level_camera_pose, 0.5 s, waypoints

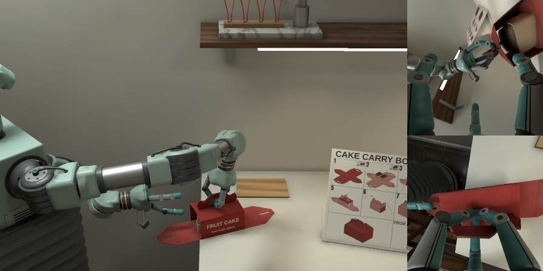R 38 1014 1393, -18 98 5, 93 19 -32, 0, tips 0 -9 143, 2 0 142, -11 6 142. L -88 956 1366, 99 -9 14, 8 100 5, 142, tips 0 82 146, 71 -41 146, -72 -41 146. Base. Camera 1102, 0 48 88, 100 0 0
R510754598482598505593519468000t500500500i500500500m500500500 L478739591599491514508600505142t500500500i500500500m500500500 B500500500

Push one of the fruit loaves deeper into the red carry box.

R509754598482598505593519468011t500494502i502506503m494503503 Lm501500500
